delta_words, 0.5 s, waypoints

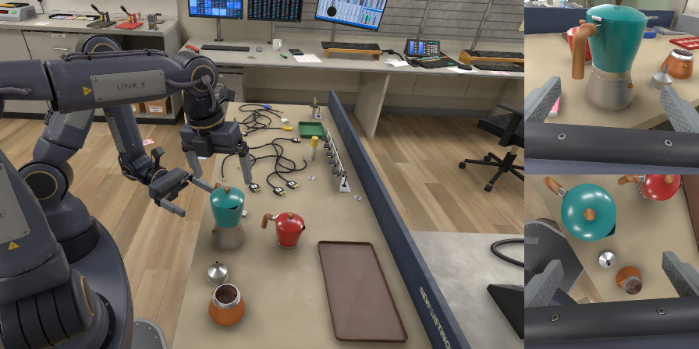R -68 390 563, 19 98 6, 93 -16 -34, 110. L -155 553 673, 85 12 -51, -51 0 -86, 110. Base. Camera 638, 3 56 82, 100 -5 0

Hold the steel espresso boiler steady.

R right 6 down 52 away 56 tipnear 5 ccw 12 tipleft 11 L down 1 tipaway 0 B500500500
